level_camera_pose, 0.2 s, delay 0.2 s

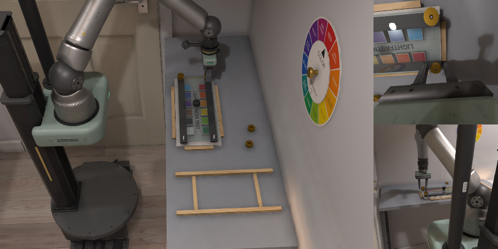R 81 1056 1177, 0 100 0, -6 0 100, 40. Base. Camera 1103, 0 75 66, 100 0 0
R520764544500600500494500600040 B500500500

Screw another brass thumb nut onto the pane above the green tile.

R520762544499600500481500598040
